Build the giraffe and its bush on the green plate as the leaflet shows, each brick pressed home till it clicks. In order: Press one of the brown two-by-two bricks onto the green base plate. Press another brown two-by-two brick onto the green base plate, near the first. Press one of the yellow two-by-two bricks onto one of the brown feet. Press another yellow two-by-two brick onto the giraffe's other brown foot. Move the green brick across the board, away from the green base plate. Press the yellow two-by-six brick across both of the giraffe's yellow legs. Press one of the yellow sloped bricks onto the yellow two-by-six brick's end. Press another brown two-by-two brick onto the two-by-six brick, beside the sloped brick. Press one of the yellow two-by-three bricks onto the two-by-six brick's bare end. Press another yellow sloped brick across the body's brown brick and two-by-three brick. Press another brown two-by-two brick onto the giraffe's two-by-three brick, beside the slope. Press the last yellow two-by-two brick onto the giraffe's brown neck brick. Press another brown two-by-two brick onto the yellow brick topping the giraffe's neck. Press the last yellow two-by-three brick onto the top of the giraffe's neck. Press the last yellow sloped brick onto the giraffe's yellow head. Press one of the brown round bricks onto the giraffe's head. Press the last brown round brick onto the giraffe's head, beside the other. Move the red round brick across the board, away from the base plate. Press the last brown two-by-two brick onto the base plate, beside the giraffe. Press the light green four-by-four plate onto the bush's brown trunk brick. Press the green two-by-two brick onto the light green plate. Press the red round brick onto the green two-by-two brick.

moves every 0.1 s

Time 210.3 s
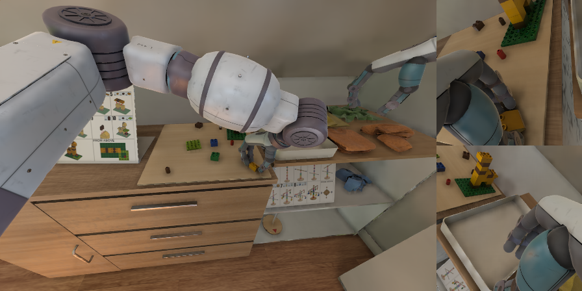C536 R613541353500600499446500584045t521525653i530590654m506590654e661539239 L537593347500600500557500418035t522470653i530414654m506416654e444506336

Lt500497500i500504500m500505500
Lt500497500i500504500m500505500
Lt499501500m500499500
Li500504500m500499500
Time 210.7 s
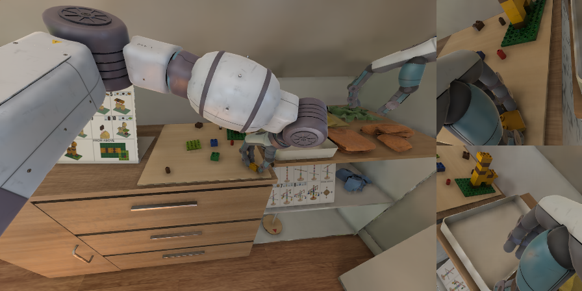C536 R613541353500600499446500584045t521525653i530590654m506590654e661539239 L537593347500600500557500418029t522469653i530419654m506420655e444506336

Lt500494499i500502500m500503499
Lt502481496i499508498m500508498
Lt503471492i499514495m500510497
Lt503470490i499517494m500511496
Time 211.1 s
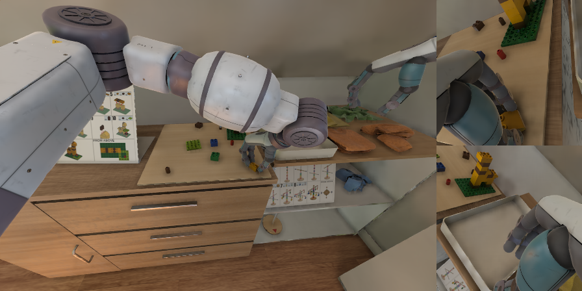C536 R613541353500600499446500584045t521525653i530590654m506590654e661539239 L537593347500600500557500418026t522467653i530420654m506421655e444506336

L500497500t503470491i500519494m501512496
L500491500
L500485500
L500480500t502471490
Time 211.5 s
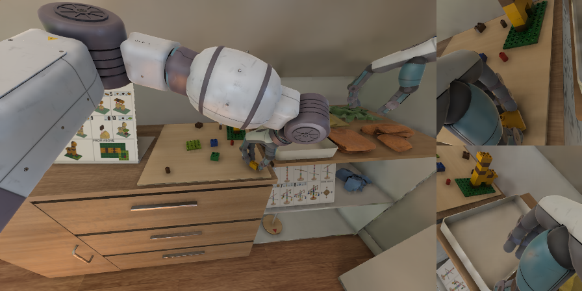C536 R613541353500600499446500584045t521525653i530590654m506590654e661539239 L537590347500600500557500418025t522466653i530420655m506421655e443505335

L500483500
L500491500
hold
hold
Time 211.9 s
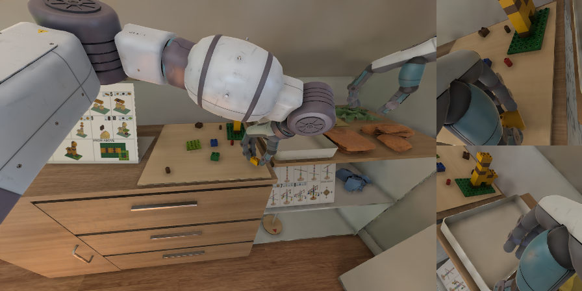C536 R613541353500600499446500584045t521525653i530590654m506590654e661539239 L537585347500600500557500418025t522466653i530420655m506420655e442503335

L499491504500506501500
L499481507500513501500e485487495
L498476509500517500500e478484493
L498478509500519499500
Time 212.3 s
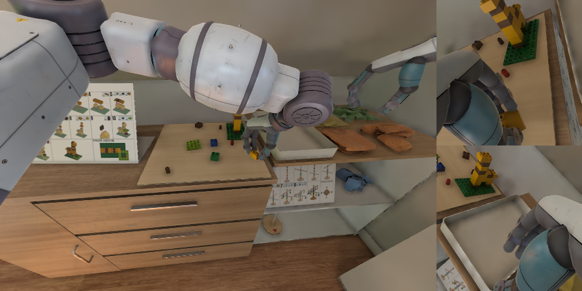C536 R613541353500600499446500584045t521525653i530590654m506590654e661539239 L536579350499600500544501410025t522466653i530420655m506420655e437499333

L498479509500519499500
L498479510500519500500
L498479510500518500500
L498479510500518499500e474494493
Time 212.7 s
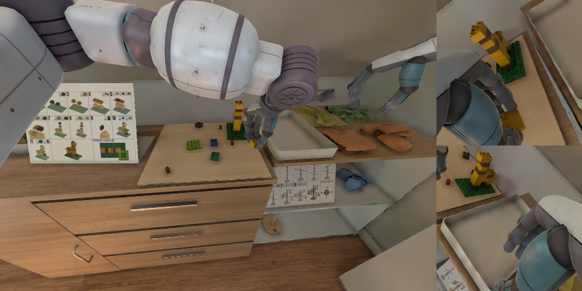C536 R613541353500600499446500584045t521525653i530590654m506590654e661539239 L536570354499600501517501402025t522466653i530420655m506420655e427496331

L498479509500519499500
L497478509500519499500
L497479510500518499500
L498480512500518499500
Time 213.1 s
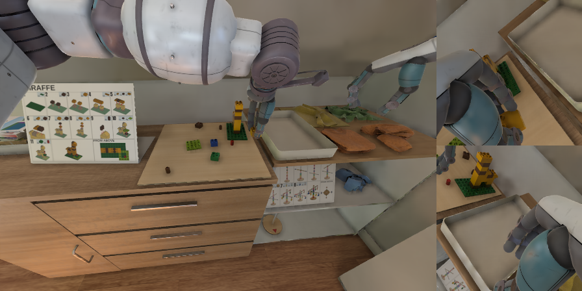C536 R613541353500600499446500584045t521525653i530590654m506590654e661539239 L535561358500600501490501401025t522466653i530420655m506420655e417495329

L498481513500518499500e478502494
L497481513500519500500m500513495e479502494
L497481513500519499500e481504495
L497482515500518499500
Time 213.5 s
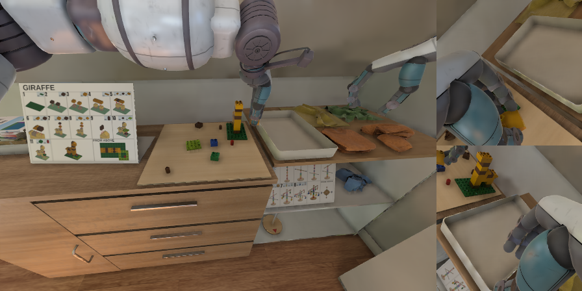C536 R613541353500600499446500584045t521525653i530590654m506590654e661539239 L534553363500600501463501407025t522466653i530420655m506421655e408496326

L496485517499518499500
L496487518499518499500
L496489520500518499500
L496491521500519499500
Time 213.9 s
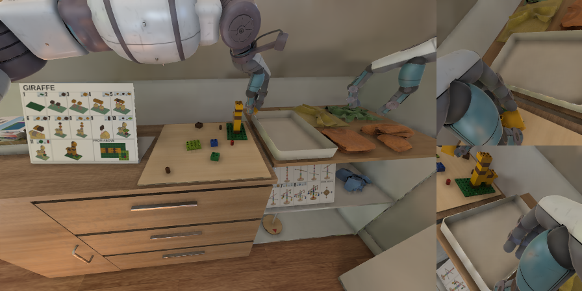C536 R613541353500600499446500584045t521525653i530590654m506590654e661539239 L533547371500600501440501420025t522466653i530420655m505421655e403501326

L496495522500519500500e494513502
L496498523500518500500e496514503
L496500523500518499500e499516505
L495501524500519499500e502516506
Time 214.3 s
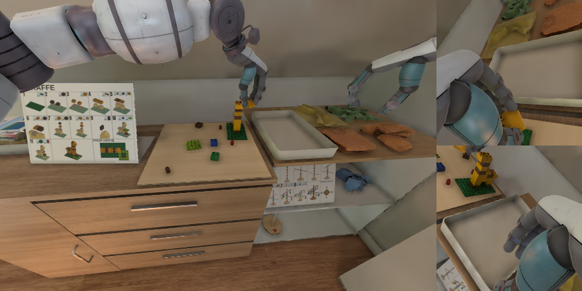C536 R613541353500600499446500584045t521525653i530590654m506590654e661539239 L531545380501600501420501439025t522466653i530420655m505421655e402507328

L495501523500519499500
L495501523500518500500
L496500523500518500500
L496501523500519500500
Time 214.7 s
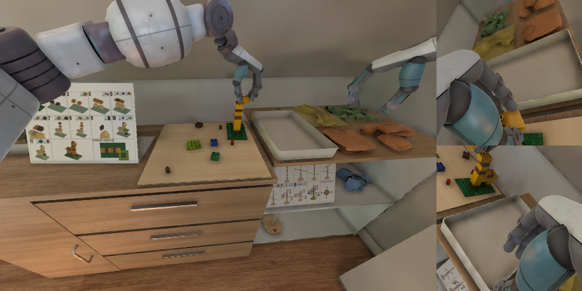C536 R613541353500600499446500584045t521525653i530590654m506590654e661539239 L529545390501600501407502463025t522466653i530420655m505421655e405514331

L496501523500519500500
L496500523500518500500e521511509
L496501523500518500500e524508509
L496503522500518500500e526509509
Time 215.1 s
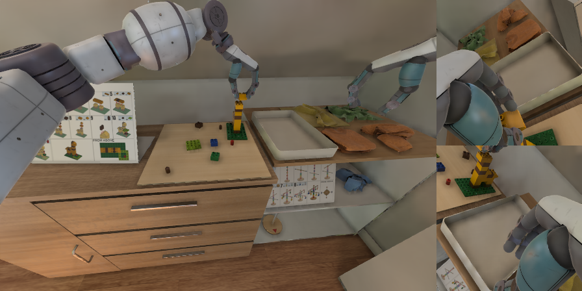C536 R613541353500600499446500584045t521525653i530590654m506590654e661539239 L528545400502600500401502490025t522466653i530420655m505421655e414519335

L497511518500515500500e523509508
L498517513500512500500
L499512507
L500504502500502501500
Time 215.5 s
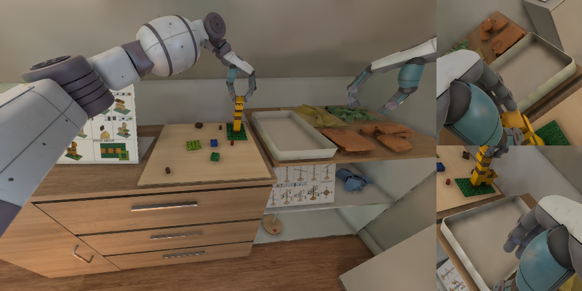C536 R613542353500600499446500584045t521525653i530590654m506590654e661539238 L527551405503600500400503507025t522466653i530420655m505421655e421524337

L499499499
hold
hold
L500502500500500499500
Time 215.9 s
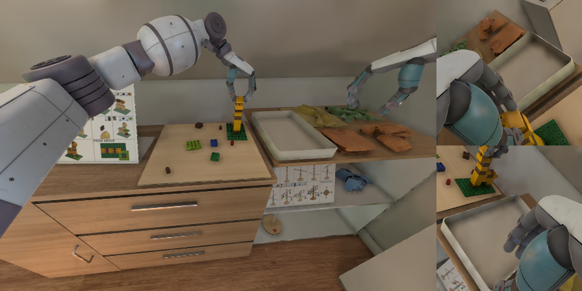C536 R613541353500600499446500584045t521525653i530590654m506590654e661539239 L527551405502600500400502507025t522466653i530420655m505421655e421524337

L499503499
L499504498
L500503499
L501503499
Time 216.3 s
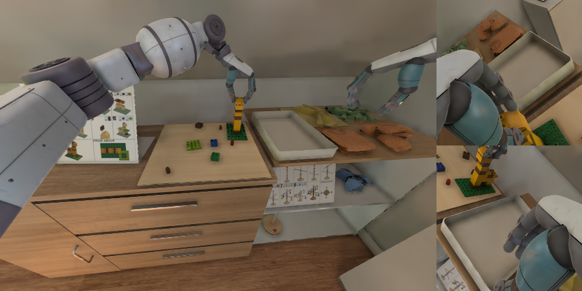C536 R613542353500600499446500584045t521525653i530590654m506590654e661539239 L526552405503600500400503508025t522466653i530420655m505421655e420525337

hold
hold
hold
L501501501
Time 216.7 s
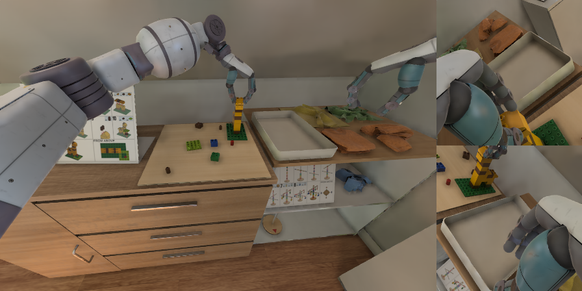C536 R613542353500600499446500584045t521525653i530590654m506590654e661539239 L527552405503600500400503508025t522466653i530420655m505421655e420525337

hold
L500502501
L498502501
L498501500t501472491i499519493m501513494
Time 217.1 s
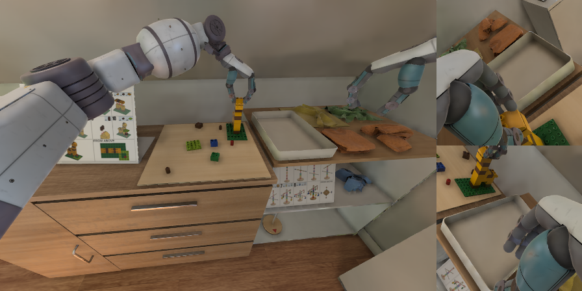C536 R613542353500600499446500584045t521525653i530590654m506590654e661539239 L526552405503600500400503508025t522466653i530420655m505421655e420525337

L499501499
hold
L501501499
L501501500
L501502501
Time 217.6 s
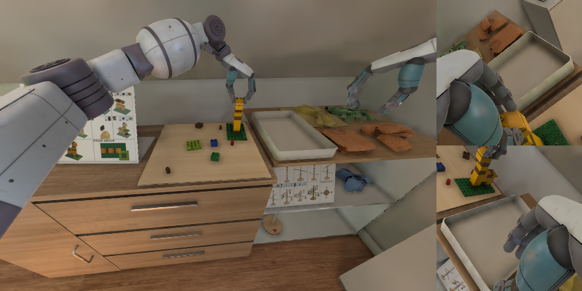C536 R613542353500600499446500584045t521525653i530590654m506590654e661539239 L526552405502600500400502508025t522466653i530420654m506421655e420525337

L500504501
L500505501
L500507501
L500508501
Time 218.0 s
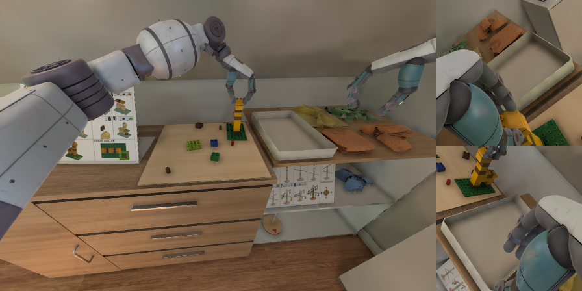C536 R613541353500600499446500584045t521525653i530590654m506590654e661539239 L526553405503600500400503508025t522467653i529421654m506422654e420526338

L500509501
L500509501
L500510501
L500512501
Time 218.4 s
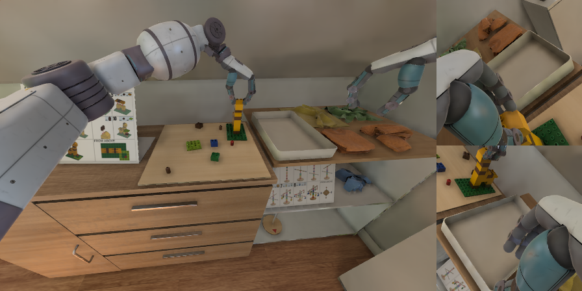C536 R613541354500600500446500584045t521525653i530590654m506590654e661539239 L526553405503600500400503507025t522467653i529421654m506422654e420526338

hold
L500501502t503470490m501511496
hold
hold
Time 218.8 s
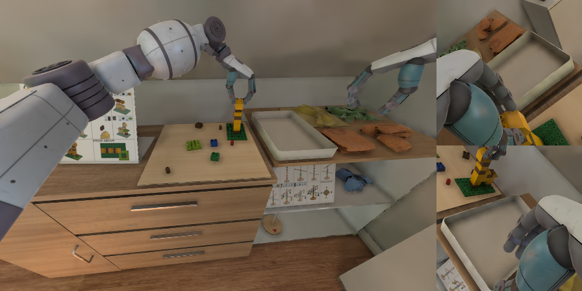C536 R613542353500600499446500584045t521525653i530590654m506590654e661539239 L526553405502600500400502508025t522467653i530421654m506421654e420526337

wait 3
Lt501479494i500513496m500508497
L500501500t500494499i500504499m500502499
Lt500501500i500499500m500499500
L500500500
Li500499500m500499500
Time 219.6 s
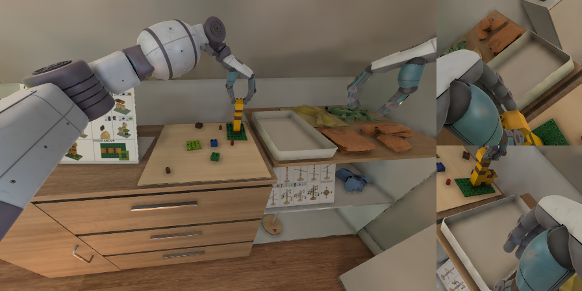C536 R613542353500600499446500584045t521525653i530590654m506590654e661539239 L526553405502600500400502508029t522469653i530419654m506420655e420526337

L500498500t500501500
L500493500t500503500i500497500m500497500
L500488500t500507500i500492500m500490500
L500490500t500507500i500491500m500490500
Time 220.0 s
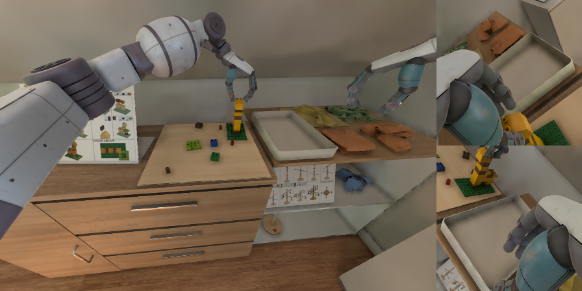C536 R613542353500600499446500584045t521525653i530590654m506590654e661539239 L526550405503600500400503508039t522473653i530413654m506413655e420525337

L500496500t500504500i500494500m500493500
Lt500501500
hold
hold
hold
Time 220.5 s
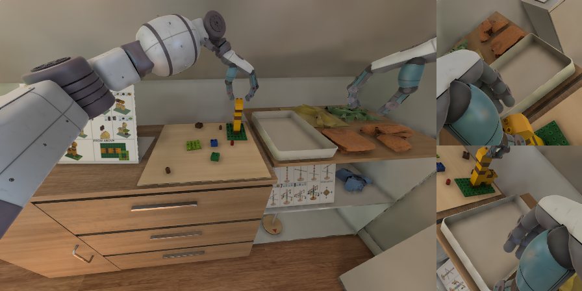C536 R613542353500600499446500584045t521525653i530590654m506590654e661539239 L526549405503600500400503508046t522475653i530410654m506409655e421525337

Li500498501m500501499
Lt499509502i498488503m500512493
Lt499521502i495479502m501527475
Lt500531500i493469498m502534451
Lt501525499i494473496m502524452
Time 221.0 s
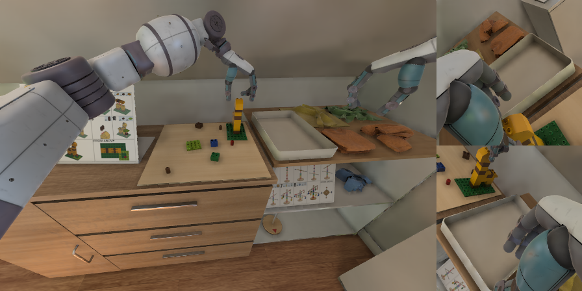C536 R613542353500600499446500584045t521525653i530590654m506590654e661539239 L526549405503600500400503508062t521495655i525388657m507437628e421525337

Lt500519496m501509470
Lm501501486
Lt500506499m500500494
Lm500500495
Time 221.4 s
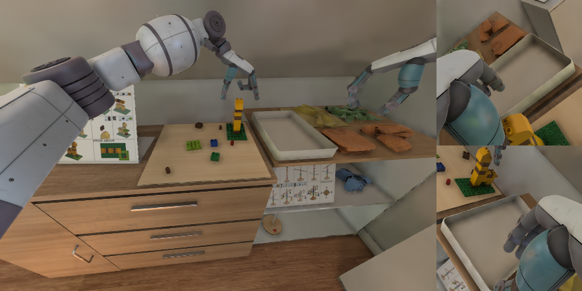C536 R613542353500600499446500584045t521525653i530590654m506590654e661539239 L526549405503600500400503508084t521513652i522371653m508446595e421525337

hold
L493503495t500490502i500503501
L480508484t500487502i499506502
L467513474t500485501i500509502e451508486
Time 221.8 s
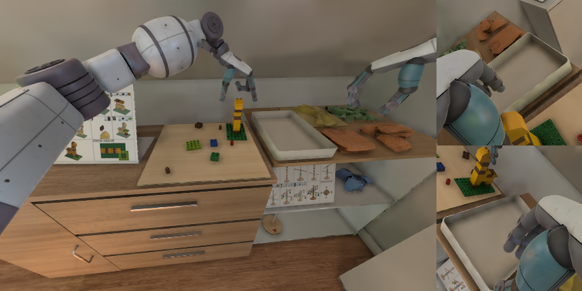C536 R613542353500600499446500584045t521525653i530590654m506590654e661539239 L523551402502600500400502507076t522506653i522373654m508446593e415526336

L459515468t500489500i500510501e444510482
L458515465t500491500i500510500e444512479
L458517465t500491500i500506499e447512477
L459516466499499500500t500491498i500506499e450510475
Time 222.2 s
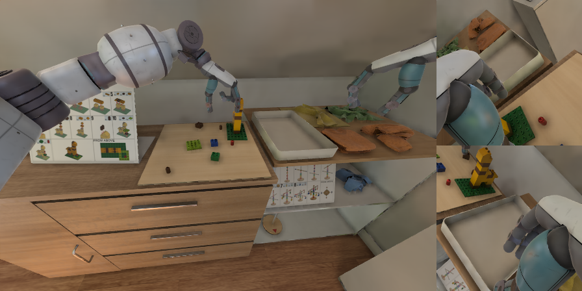C536 R613541353500600499446500584045t521525653i530590654m506590654e661539239 L506558388502600501400502507056t522493654i522387655m508446593e392530328

L459516466499496500500t501490491i500508500e448509470
L458517465499493500500t502490485i500510496e450509468
L458517465499492500500t502490482i500511490e452508465
L458517465499492500500i501510485e455507463
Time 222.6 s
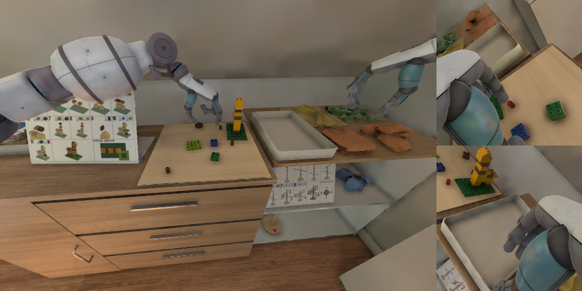C536 R613542353500600499446500584045t521525653i530590654m506590654e661539239 L488565374502600502400502499036t524479640i522399651m508446593e370534315

L459517465499493501500t501493494i503509484e456506460
L459518466499493501500t500492498i502508490e458508458
L459517467499492500500t500490499i502509495e462505456
L459519467498492501500i502510499
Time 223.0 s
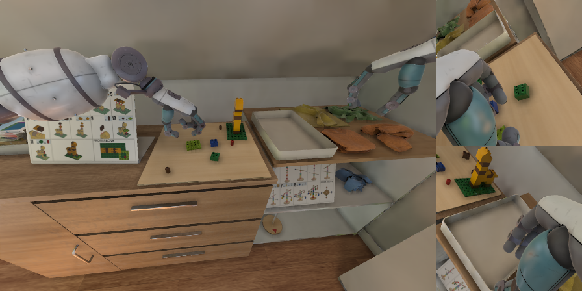C536 R613542353500600499446500584045t521525653i530590654m506590654e661539239 L471573360501600501401501487021t524470633i525411635m508446593e352537297

L460519467499492501500t500496500i501505500
L466524471499493501500t500501500i500505500
L478527481499496500500t500501500i500504500
L489524491499498500500t500499500
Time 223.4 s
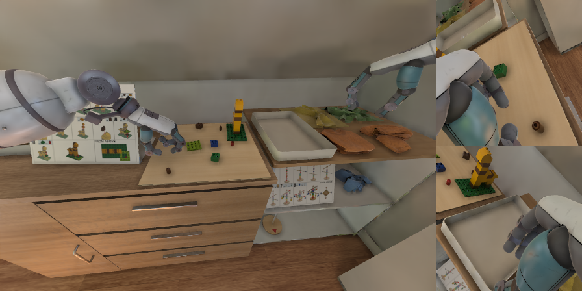C536 R613542354500600500446500584045t521525653i530590654m506590654e661539239 L457583349501600501403501478014t524467633i526418635m508446593e340540280

L496514497t500497500
Lt500499500
Lt500498499i500504499m500500499
Lt500501500i500501500m501500500
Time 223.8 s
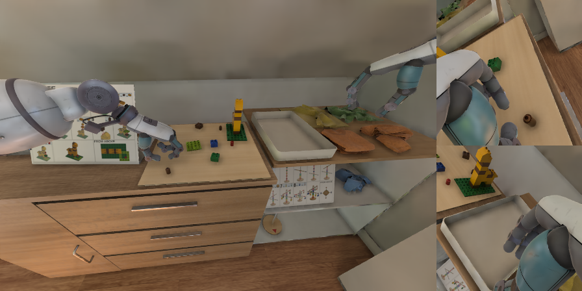C536 R613542354500600499446500584045t521525653i530590654m506590654e661539239 L456586348500600500403501477011t524465633i526421635m508446593e339541278

L502503497t501500500
L505510491t500498501m500500501
L506517489i500499500
L504519493
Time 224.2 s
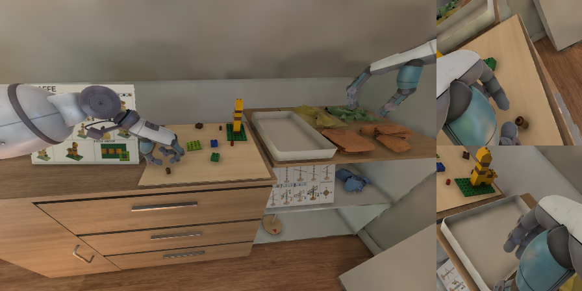C536 R613542354500600499446500584045t521525653i530590654m506590654e661539239 L457590345500600500403500477009t524463634i526421635m509446593e339542277

L501516498
L500509500
hold
hold
Li500501500
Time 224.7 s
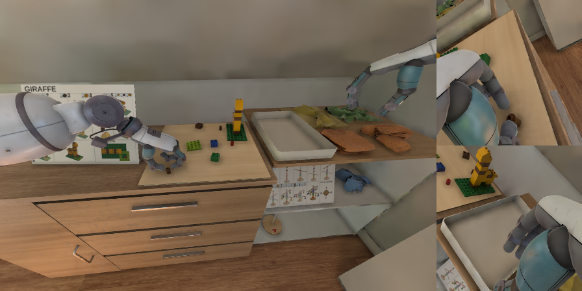C536 R613542354500600499446500584045t521525653i530590654m506590654e661539239 L457594345500600500403500477009t524463634i526421635m508446593e339543277

Lt500496499i501505500
hold
Li500505500
Lt500497500i500505500
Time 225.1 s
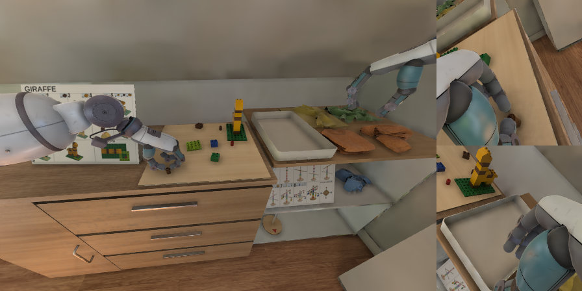C536 R613542354500600499446500584045t521525653i530590654m506590654e661539239 L457594345500600500403501477002t524459633i527426635m508446593e339543277

Li500505500
Lt500497500i501505500
Lt500497500i501505500
Lt500496500i501505500
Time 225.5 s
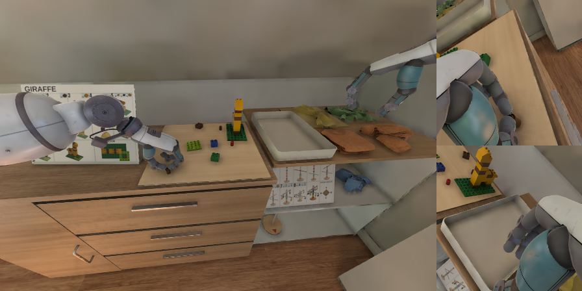C536 R613542354500600499446500584045t521525653i530590654m506590654e661539239 L457594345500600500403500477000t524456633i528432635m508446593e339543277

Lt500496500
Lt500500499i500501499
Lt500498498i500503498m500500498
Lt501497497i501504497m500501496
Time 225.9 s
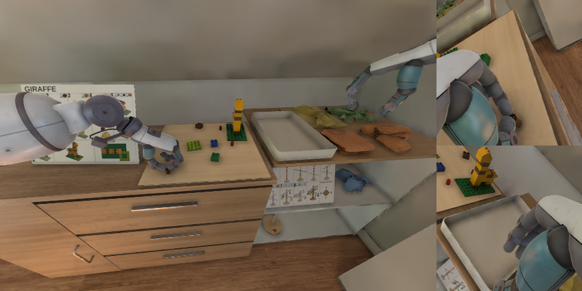C536 R613542354500600499446500584045t521525653i530590654m506590654e661539239 L457594345500600500403500477000t524456633i528433636m508446592e339543277

Lt501496498
Li501504498m500500496
Lt500495499m500500496
Lm500500496
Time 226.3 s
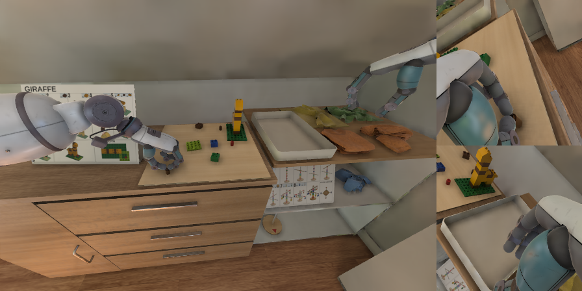C536 R613542354500600499446500584045t521525653i530590654m506590654e661539239 L457594345500600500403500477000t524456633i528433636m508446587e339543277

Lm500500496
hold
Lm500500496
L500497500
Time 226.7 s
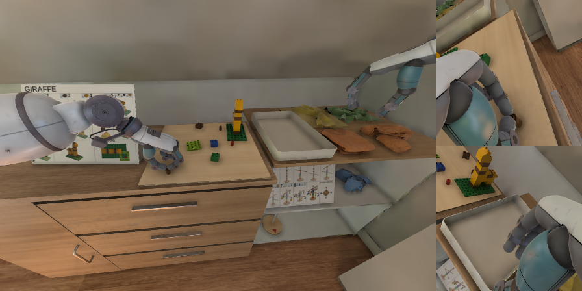C536 R613542354500600499446500584045t521525653i530590654m506590654e661539239 L457594345500600500403500477000t524455634i528433636m508446582e339543277

L500493500m500500497
L500489500m500499498
L500488500
L500487500m500498498
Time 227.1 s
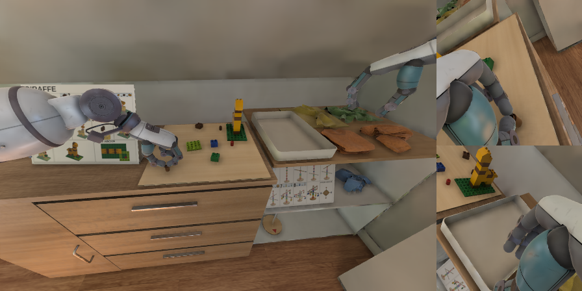C536 R613542354500600499446500584045t521525653i530590654m506590654e661539239 L457590345500600500403501477000t524455634i528433636m508445580e339542277

L500486500
L500490500
hold
hold
hold
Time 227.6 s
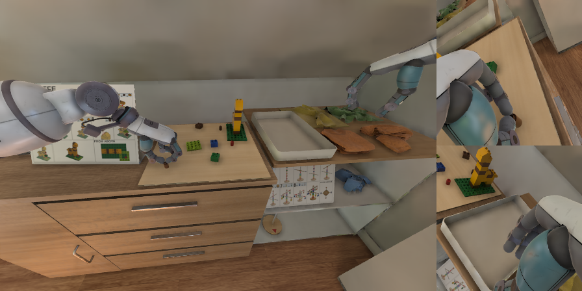C536 R613542354500600499446500584045t521525653i530590654m506590654e661539239 L457586345500600500403501477000t524455634i528433636m508444579e339541278

L507485508499501501500e507494514
L514469517499502501500e513490525
L520459523500503501500
L522459524500503501500
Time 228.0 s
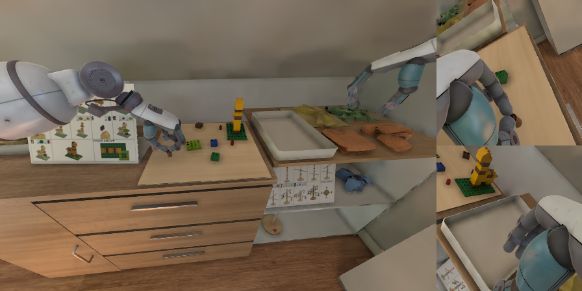C536 R613542353500600499447500584045t521525653i530590654m506590654e661539239 L462575350500600500402500479000t524455634i528433636m508444579e344537286

L523459525500503500500
L523459526500503500500e527486535
L525462528500504501500e532483537
Re500498500 L528466531500504501500e534483536
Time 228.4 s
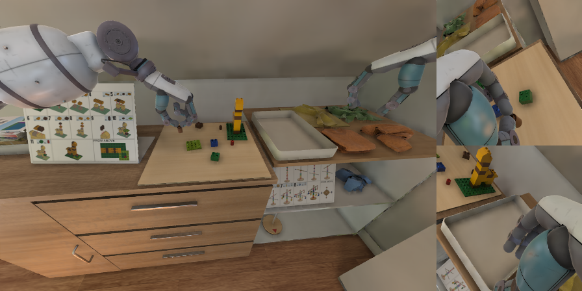C536 R613542353500600499446501584045t521525653i530590654m506590654e661539239 L472558361499600499401499484000t524455634i528433636m508444579e356532301

L531472534500503500500e537484536
L532479536500503501500
L534486538500504501500
L535492540501503500500
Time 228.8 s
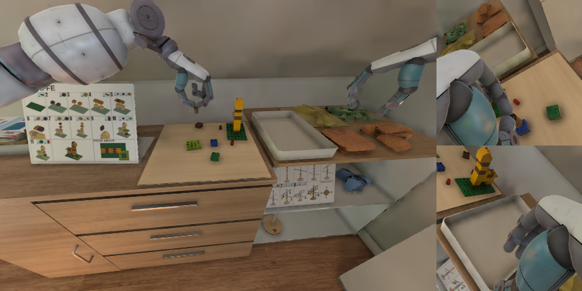C536 R613541353500600499446501584045t521525653i530590654m506590654e661539239 L486548376498600498401498490000t524455634i528433636m508444579e373527316

L535498540501503500500e543494529
L535500540501503501500e547492528
L536500540501503501500e550495527
L536500541501503500500e552496525
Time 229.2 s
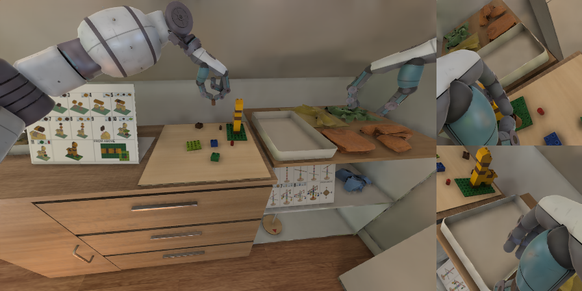C536 R613542354500600499446500584045t521525653i530590654m506590654e661539239 L501548392497600498400497495000t524455634i528433636m508444579e393525328

L536502541501504500500e555497523
L536502540501504501500e558494520
L537504538501503501500
L538504533502502500500
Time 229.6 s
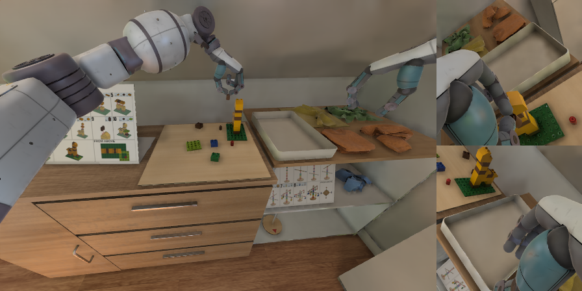C536 R613542354500600499446501584045t521525653i530590654m506590654e661539238 L516548409497600497400497500000t524455634i528433636m508444579e418523336

L536507521502502500500
L531510509
L518508502
hold
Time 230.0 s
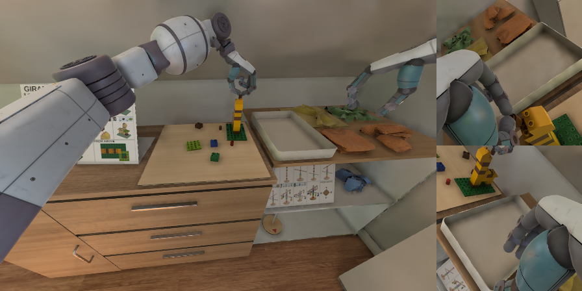C536 R613542354500600499446500584045t521525653i530590654m506590654e661539238 L529551414497600498400497502000t524455634i528433636m508444579e433524339

L499500500501500500500
hold
L501501500501500500500
L501502498502500501500
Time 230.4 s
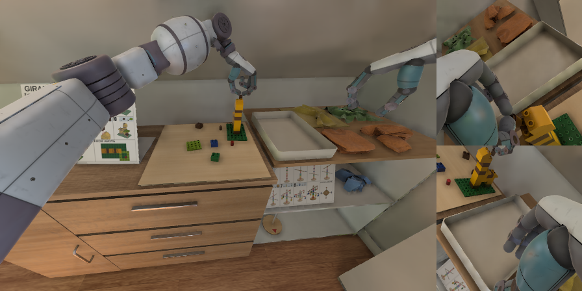C536 R613542354500600499446500584045t521525653i530590654m506590654e661539239 L529551414497600499400497502000t524455634i528433636m508444579e433524339

L499503496503500501500e489497498
L498502495503500501500
hold
L500501499
